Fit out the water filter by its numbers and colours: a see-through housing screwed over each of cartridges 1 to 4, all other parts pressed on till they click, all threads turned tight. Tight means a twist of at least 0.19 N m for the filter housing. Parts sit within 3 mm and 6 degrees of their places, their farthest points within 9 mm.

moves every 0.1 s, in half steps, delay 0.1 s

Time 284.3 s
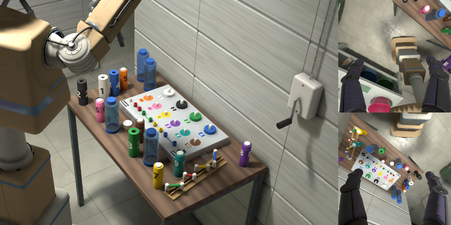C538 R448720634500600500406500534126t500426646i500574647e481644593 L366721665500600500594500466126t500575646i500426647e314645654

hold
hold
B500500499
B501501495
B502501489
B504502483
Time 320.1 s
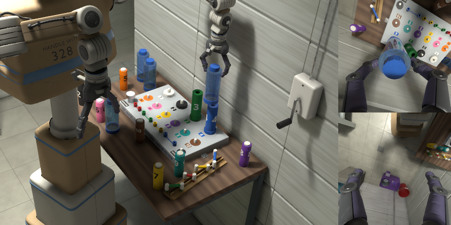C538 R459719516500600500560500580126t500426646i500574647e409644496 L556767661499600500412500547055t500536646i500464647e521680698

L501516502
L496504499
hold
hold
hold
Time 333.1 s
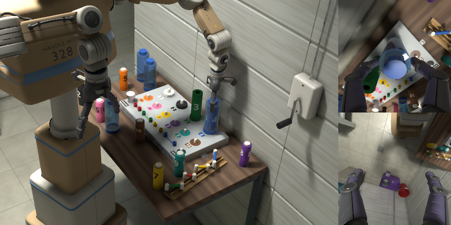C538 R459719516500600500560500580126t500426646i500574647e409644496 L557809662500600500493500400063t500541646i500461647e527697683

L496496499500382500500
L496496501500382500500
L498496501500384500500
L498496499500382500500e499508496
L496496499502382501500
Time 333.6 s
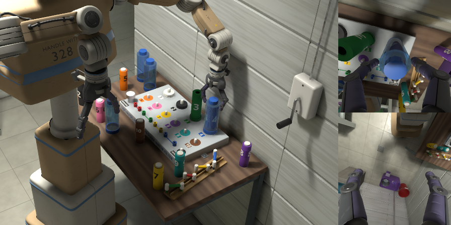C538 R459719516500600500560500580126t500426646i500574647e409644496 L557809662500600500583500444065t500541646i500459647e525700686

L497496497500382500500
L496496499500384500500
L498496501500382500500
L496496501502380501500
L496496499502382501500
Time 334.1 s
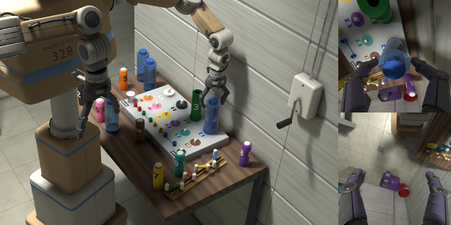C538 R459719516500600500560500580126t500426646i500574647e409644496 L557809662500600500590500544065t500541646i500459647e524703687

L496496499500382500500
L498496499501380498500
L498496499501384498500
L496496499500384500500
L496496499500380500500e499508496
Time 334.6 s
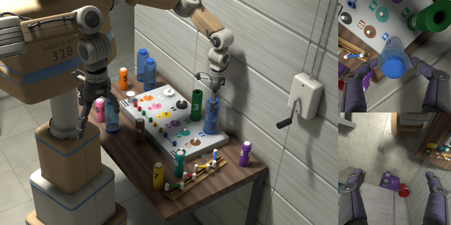C538 R459719516500600500560500580126t500426646i500574647e409644496 L557809662500600500508500600065t500541646i500459647e522706688

L496496501500380500500
L498496499500382500500
L496496501500380500500
L496496499500382500500
L496496499501382498500
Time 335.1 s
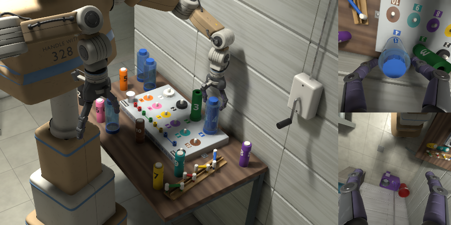C538 R459719516500600500560500580126t500426646i500574647e409644496 L557809662499600500417500556065t500541646i500459647e521708689

L496496499501384498500
L496496501500382500500
L496496501500390500500
L496498499500426500500
hold
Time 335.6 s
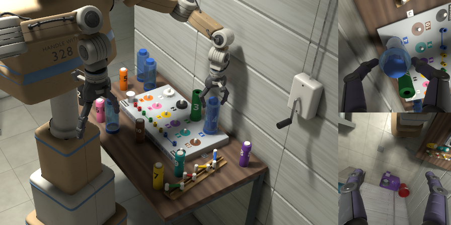C538 R459719516500600500560500580126t500426646i500574647e409644496 L557809662500600500408500462065t500541646i500459647e519712689

hold
hold
L498494501501504498500t500495500i500505500
L498494501500516500500
L496496501500554500500t500495500i500505500e508490494
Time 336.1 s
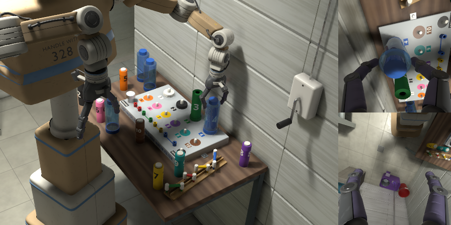C538 R459719516500600500560500580126t500426646i500574647e409644496 L557809662500600500409500458061t500539646i500461647e519712689

L496498501500592500500i500504500
L498496499500612500500t500487498i500519496
L498496499500616500500t500476494i500534489
L496496501500618500500t500472492i500540486
L496496501500618500500t500471492i500540486
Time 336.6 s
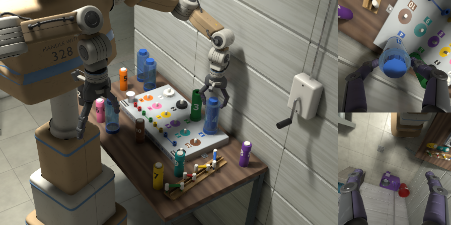C538 R459719516500600500560500580126t500426646i500574647e409644496 L557809662500600500408500540055t500537646i500465646e520710689

L496496501500618500500t500474493i500537488
L496496501500618500500t500477494i500534490
L496496501500618500500t500479495i500532491
L496496501500618500500t500480496i500530492e511486489
L496496501500616500500t500481496i500529492
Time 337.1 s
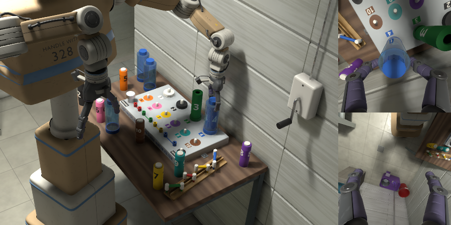C538 R459719516500600500560500580126t500426646i500574647e409644496 L558809662500600500489500599055t500536646i500464646e522707688

L496496501500618500500t500482496i500529493
L494498500500620500500i500528493
L493498502500616500500
L495496503500616500500
L495498503500616500500t500483496
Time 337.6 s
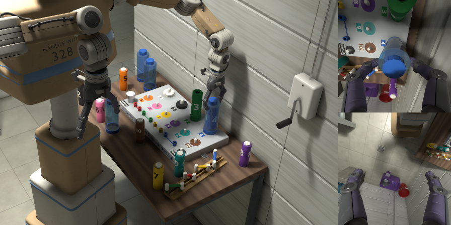C538 R459719516500600500560500580126t500426646i500574647e409644496 L558809662500600500580500560055t500536646i500464647e523704687

L495498503500618500500
L495496503501616498500
L495498503501618498500e512486485
L495498503502618501500
L497496503502618501500
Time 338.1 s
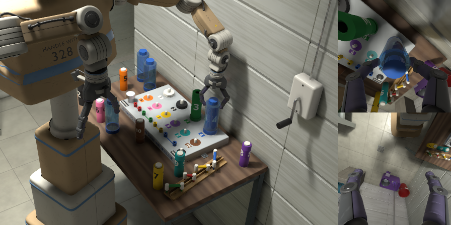C538 R459719516500600500560500580126t500426646i500574647e409644496 L557809661500600500592500462055t500536646i500464646e525701686

L497498503500618500500t500481496i500529492
L497498503500616500500
L497498503501616498500
L498498501501620498500
L498498501500616500500i500527493
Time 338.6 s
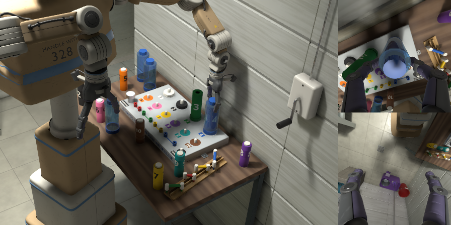C538 R459719516500600500560500580126t500426646i500574647e409644496 L557809662500600500514500401055t500537646i500465646e526698684

L498498501500618500500
L498498501500610500500
L498498499500574500500
hold
Lt500482496i500526493
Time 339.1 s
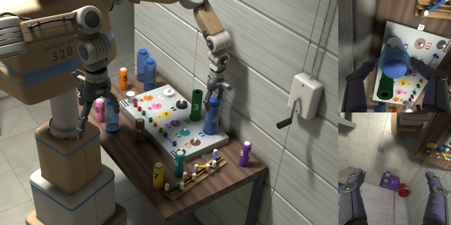C538 R459719516500600500560500580126t500426646i500574647e409644496 L557810662500600500436500423055t500536646i500465646e528696682

hold
Lt500486498i500520496
L498496499501496498500t500495499i500507499
L498494499500486500500t500501500i500499500
L498494499500454500500t500503500i500497500
L496496499500422500500t500503500i500496500
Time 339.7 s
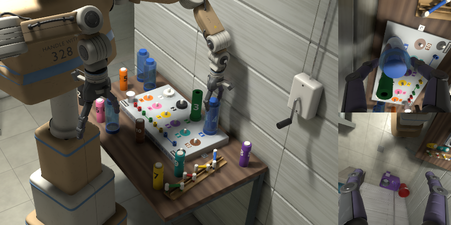C538 R459719516500600500560500580126t500426646i500574647e409644496 L557809662500600500441500419059t500539646i500463646e528695682

L496496501501404498500
L496496501501398498500
L496496501500400500500
L496496499500400500500i500499500
L498496499500402500500
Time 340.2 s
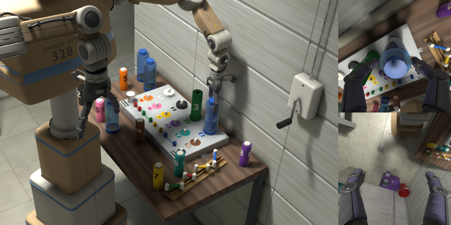C538 R459719516500600500560500580126t500426646i500574647e409644496 L557809662500600500521500402064t500541646i500460646e526698684

L498496499500400500500
L496496501500398500500
L496496499500400500500
L496496499502400501500
L498496499502408501500
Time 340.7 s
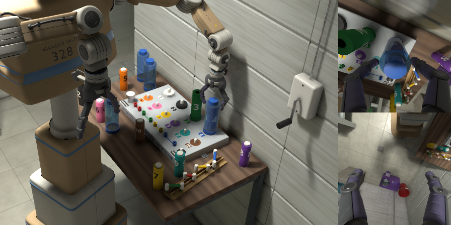C538 R459719516500600500560500580126t500426646i500574647e409644496 L557809662500600500589500455064t500541646i500460646e525701686

L496496499500440500500
hold
L496496499
hold
Lt500495500i500505500
L496496499500504500500
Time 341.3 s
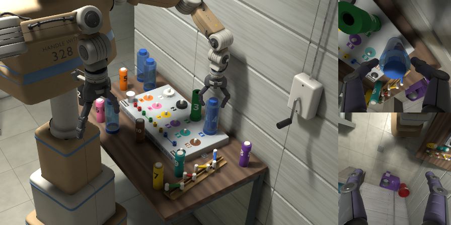C538 R459719516500600500560500580126t500426646i500574647e409644496 L557809662500600500599500488064t500541646i500460646e524702687

L496496499500514500500t500495500i500505500
L496498499501546498500t500495499i500508499
L496498499501580498500t500484497i500523495
L496496501500598500500t500474493i500537488
L496496499500600500500t500472492i500539486
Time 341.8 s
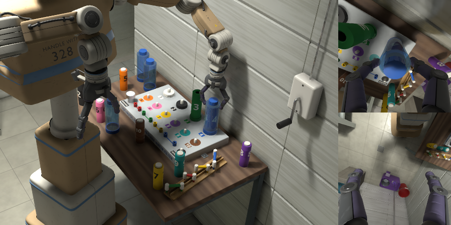C538 R459719516500600500560500580126t500426646i500574647e409644496 L557809662500600500587500451056t500537646i500465646e524702686

L496496499500602500500t500471492
L496496499500602500500t500474493i500535489
L496496501500602500500t500477495i500532491
L494496500500602500500t500479495i500529492e508486486
L494496500500600500500t500480496i500528493
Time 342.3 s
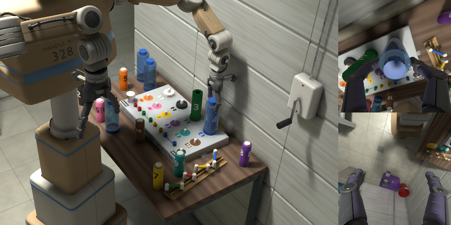C538 R459719516500600500560500580126t500426646i500574647e409644496 L558810662500600500516500401055t500537646i500465646e526699685

L494496500500602500500i500526493
L494496500500602500500t500481496
L493498502500596500500
L493496502500564500500i500526494
L496496501
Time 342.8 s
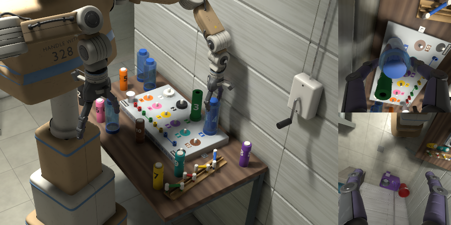C538 R459719516500600500560500580126t500426646i500574647e409644496 L557810662500600500437500423055t500537646i500465646e527696683

Lt500479496i500528493
Lt500480496
Lt500485497i500521495
Lt500495499i500507499
L501490496t500501500i500499500
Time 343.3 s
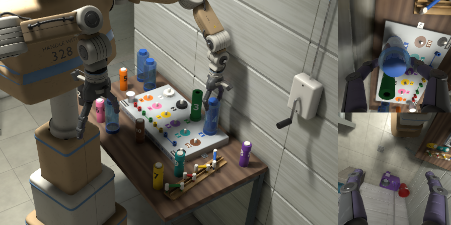C538 R459719516500600500560500580126t500426646i500574647e409644496 L557810662500600500433500426055t500537646i500464646e527696682

L501474496t500503500i500497500
L499452496500500500500t500505500i500496500
L489428487500486500500t500505500i500495500
L476418473500472500500t500503500
L456436447500464500500t500501500i500498500
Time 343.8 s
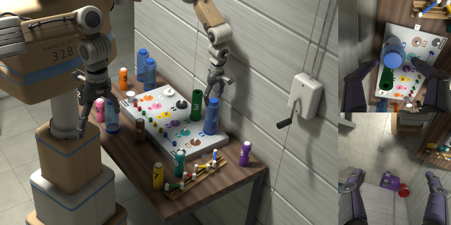C538 R459719516500600500560500580126t500426646i500574647e409644496 L556799660500600500437500422067t500543646i500459646e527691686

L442470422500464500500
L434500407499464502500e520506448
L433520405501464502500e520518435
L433528409502462501500e518530428
L430532408500462500500e514534427
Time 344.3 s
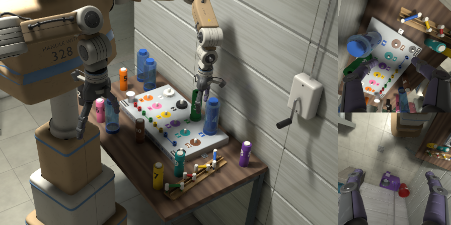C538 R459719515500600500560500580126t500426646i500574647e409644496 L542796640500600500465500406068t500543646i500458646e529689681

L430532413498464499500
L432532409498462499500
L433532409500462500500
L432532409500462500500
L433530409500464500500
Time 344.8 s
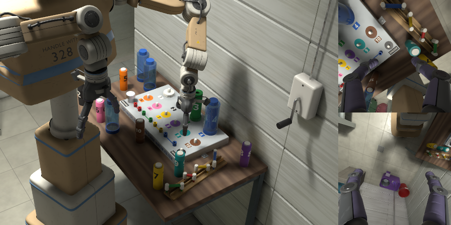C538 R459719516500600500560500580126t500426646i500574647e409644496 L525806617500600500497500400068t500543646i500458646e530699661

L435530412500464500500
L435532412500464500500
L436534414498464499500
L439532419498462499500
L449528434498464499500
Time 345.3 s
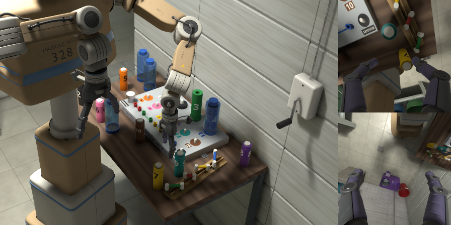C538 R459719515500600500560500580126t500426646i500574647e409644496 L509815594500600500529500404068t500543646i500458646e523711638

L463524453500470500500
L476518473501478498500
L489510489501486498500
L496502499498494499500
hold
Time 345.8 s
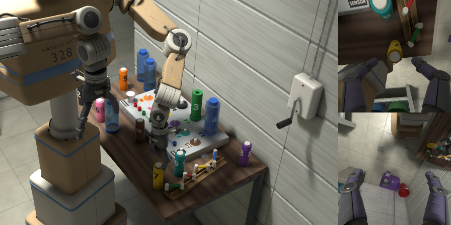C538 R459719515500600500560500580126t500426646i500574647e409644496 L501820585500600501549501413068t500543646i500458646e514718627

hold
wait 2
L499498502
L501498504
hold
hold
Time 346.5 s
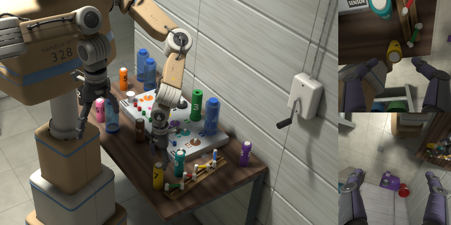C538 R459719515500600500560500580126t500426646i500574647e409644496 L502820585500600500549500413068t500543646i500458646e514718628

hold
L498506501t500488500i500512500
L498518501
L497526503t500488500i500512500
L497528503t500488500i500512500
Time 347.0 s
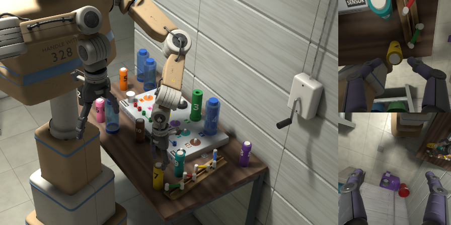C538 R459719515500600500560500580126t500426646i500574647e409644496 L502823585500600500549500413049t500533646i500467647e513719627

L499532502t500497499i500505499
L499534502t500488497i500517495
L497524503t500480493i500529489
L499510504t500474489i500536483
L499506504t500475490i500535484
